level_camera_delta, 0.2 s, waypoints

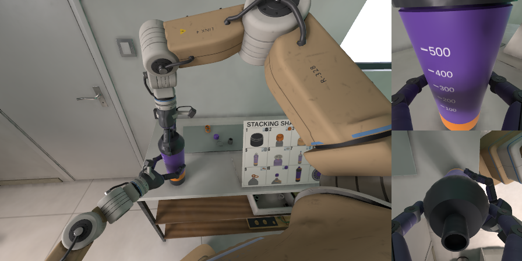R -87 332 343, -1 100 0, -4 0 -100, 89, tips 0 -54 146, 0 51 147. L -93 441 341, 53 24 81, 84 0 -55, 77, tips 0 49 146, 0 -44 147. Base. Head -33 39. Camera 576, 0 63 78, 100 0 0

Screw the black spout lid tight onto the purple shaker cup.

R499500501500554500485t500530497i500459493 L501500500500500500485t500471496i500541489
